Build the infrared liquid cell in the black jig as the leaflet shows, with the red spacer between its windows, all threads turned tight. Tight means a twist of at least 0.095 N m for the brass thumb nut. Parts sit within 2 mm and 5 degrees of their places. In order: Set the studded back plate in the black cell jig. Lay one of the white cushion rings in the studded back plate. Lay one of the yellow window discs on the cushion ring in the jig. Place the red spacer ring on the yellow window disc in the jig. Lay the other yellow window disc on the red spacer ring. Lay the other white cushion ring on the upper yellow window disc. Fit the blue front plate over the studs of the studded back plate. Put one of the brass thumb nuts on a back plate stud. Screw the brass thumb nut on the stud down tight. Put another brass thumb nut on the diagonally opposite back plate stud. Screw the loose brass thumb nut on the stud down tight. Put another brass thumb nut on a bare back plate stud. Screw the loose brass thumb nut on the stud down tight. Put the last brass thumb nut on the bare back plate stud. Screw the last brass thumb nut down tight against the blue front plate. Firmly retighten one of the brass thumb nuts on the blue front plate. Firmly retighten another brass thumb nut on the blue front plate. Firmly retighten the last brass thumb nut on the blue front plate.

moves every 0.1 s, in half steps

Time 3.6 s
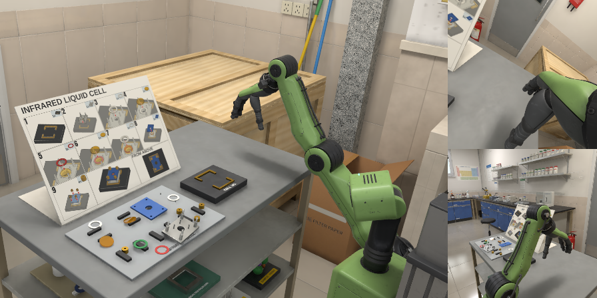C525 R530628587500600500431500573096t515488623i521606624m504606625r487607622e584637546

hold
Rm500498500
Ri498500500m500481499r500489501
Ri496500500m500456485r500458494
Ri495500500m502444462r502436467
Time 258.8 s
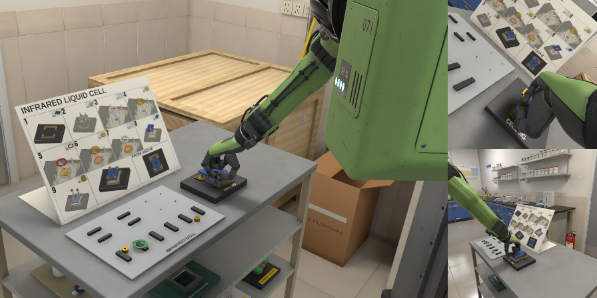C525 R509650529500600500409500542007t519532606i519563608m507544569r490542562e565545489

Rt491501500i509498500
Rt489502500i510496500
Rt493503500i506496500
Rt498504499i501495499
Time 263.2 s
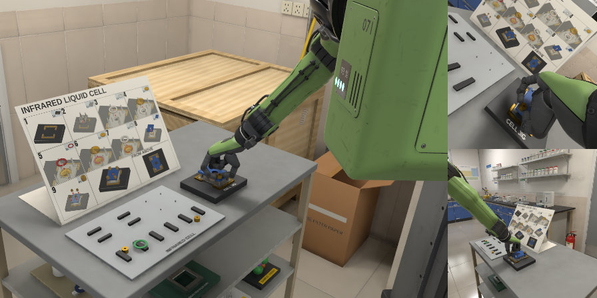C525 R509650529500600500409500542000t508535606i528557608m507544569r490542562e565545489

Rt505508498i495493497
Rt505505499
Rt505504498
Rt506503498i496496497
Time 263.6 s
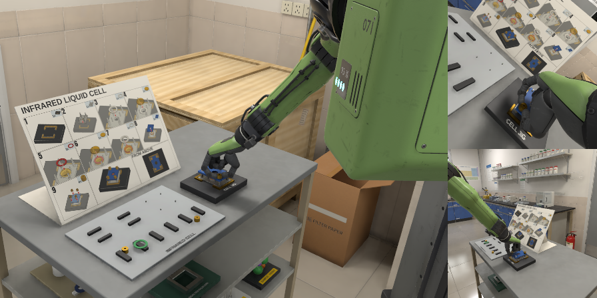C525 R509650529500600500409500542000t510537607i526556608m507544569r490542562e565545489

Rt507503497
Rt507504497i495496497
Rt507505497
Rt506505497i496495497
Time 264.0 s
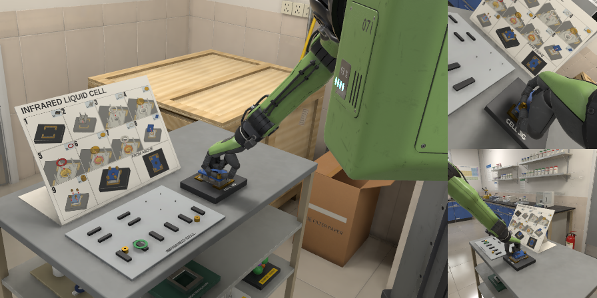C525 R509650529500600500409500542002t516535606i521558608m507544569r490542562e565545489

hold
Rt504506497
Rt502499500i499502500
Rt502497500i500505500
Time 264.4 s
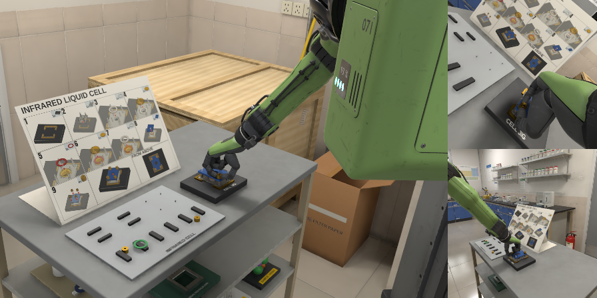C525 R509650529500600500409500542004t519533606i518560608m507544569r490542562e565545489

Rt500497500
Rt496499500i504502500
Rt491501500i508499500
Rt489502500i510496500
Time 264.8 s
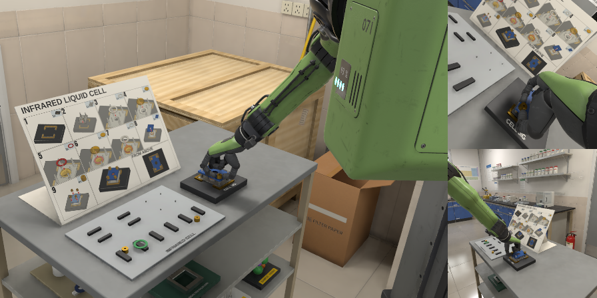C525 R509650529500600500409500542006t513532606i524562608m507544569r490542562e565545489

Rt492503500
Rt497504500i502495499
Rt502506499i497493498
Rt505508498i495492497
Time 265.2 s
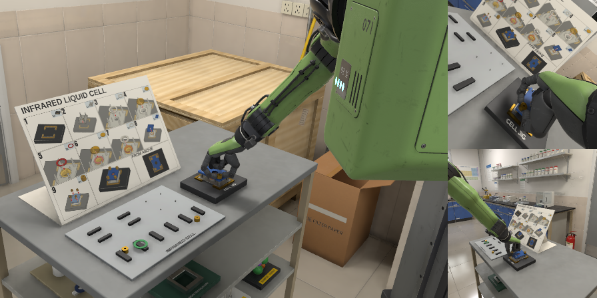C525 R509650529500600500409500542000t509537606i527556607m507544569r490542562e565545489

Rt506505499
hold
Rt506504498i497496497
Rt506504497i496496497
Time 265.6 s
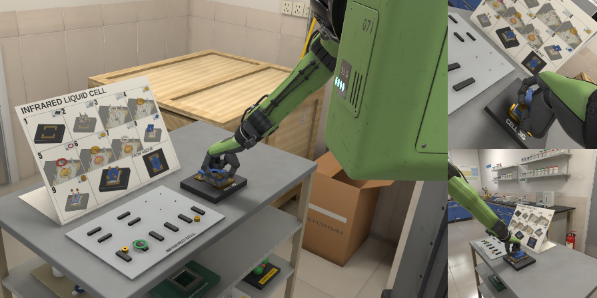C525 R509650529500600500409500542000t511536607i526556608m507544569r490542562e565545489

Rt507504497i496496497
Rt507504497i495496497
Rt507505497i496495497
Ri496495497
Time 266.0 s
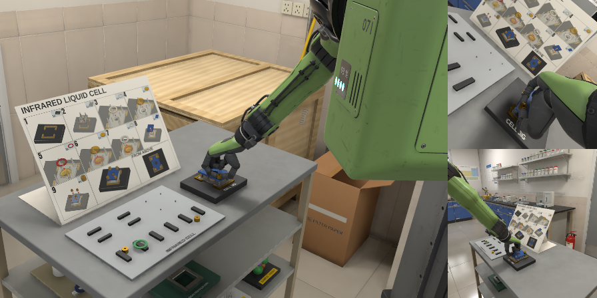C525 R509650529500600500409500542002t516534607i520558608m507544569r490542562e565545489

Rt505506497
Rt502499500i498500500
Rt502498499i500504499
Rt501498499
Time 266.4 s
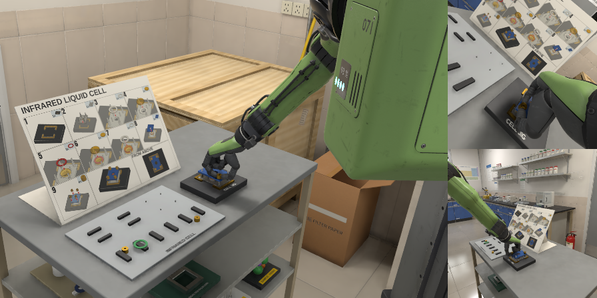C525 R509650529500600500409500542005t519532606i518561608m507544569r490542562e565545489

Rt498499499i502503499
Rt493500500i506501500
Rt490501501i510498501
Rt490502501i509497501
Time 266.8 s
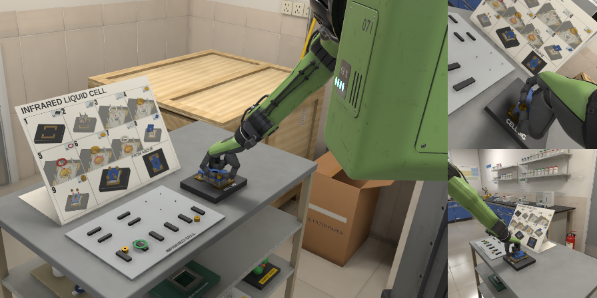C525 R509650529500600500409500542006t511532606i526562608m507544569r490542562e565545489

Rt494503500i504495500
Rt500506499i499493499
Rt505508498i496492497
Rt507506499i496493498
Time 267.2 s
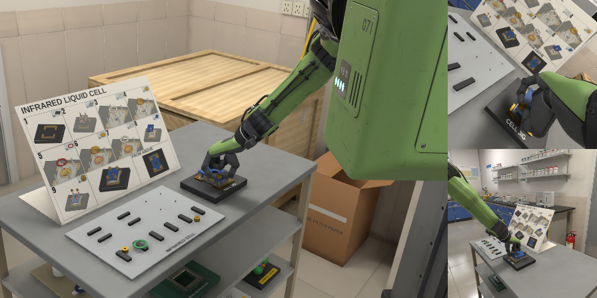C525 R509650529500600500409500542000t509537606i527555607m507544569r490542562e565545489

Rt505504499
Rt505504498i496496497
Rt506504498
Ri495496497
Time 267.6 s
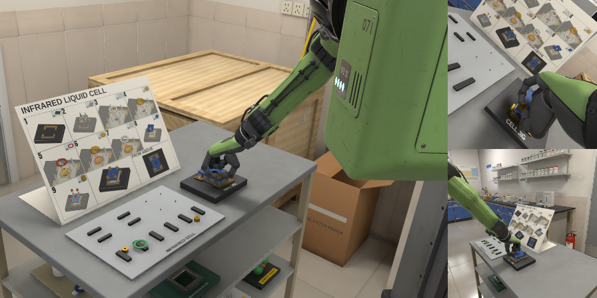C525 R509650529500600500409500542000t511536607i526557608m507544569r490542562e565545489

Rt507504497i495496497
Rt507504497
Rt507505497i497495497
Ri498494497
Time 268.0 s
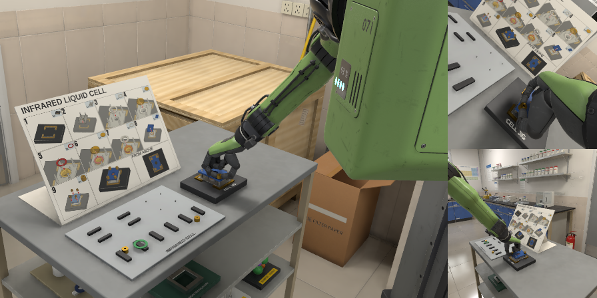C525 R509650529500600500409500542002t517534607i520558608m507544569r490542562e565545489

Rt503500500i498500500
Rt502499499i498502499
Rt502498499i499505500
Rt500498499i501504499
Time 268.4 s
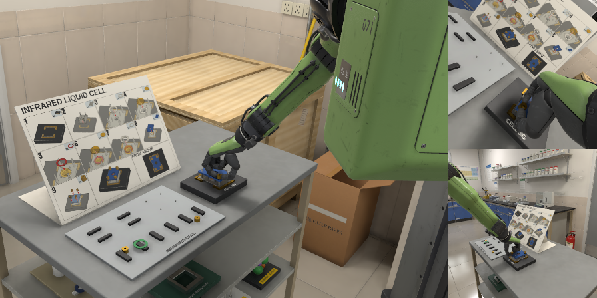C525 R509650529500600500409500542006t519532606i518562608m507544569r490542562e565545489

R500500500t496499500i505502500
Rt491501500i509499500
Rt489502500i510496500
Rt492503500i506495500
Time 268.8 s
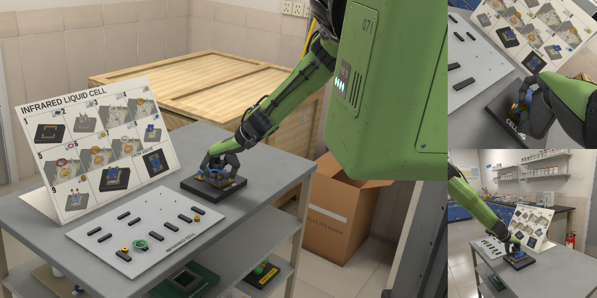C525 R509650529500600500409500542005t509533606i528561608m507544569r490542562e565545489

Rt498505500i501494499
Rt503507499i496493498
Rt505508498i495492497
Rt505505499i496495498
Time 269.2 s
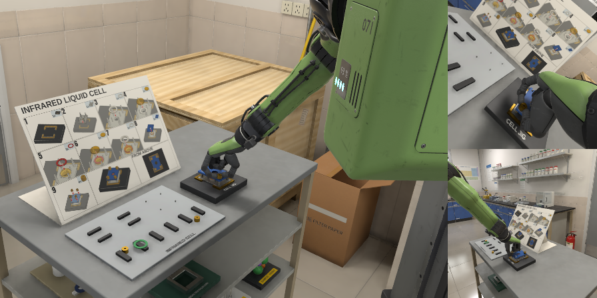C525 R509650529500600500409500542000t509537606i527556608m507544569r490542562e565545489

hold
Rt506503498i496496498
Rt507503497
Rt507504497i496496497
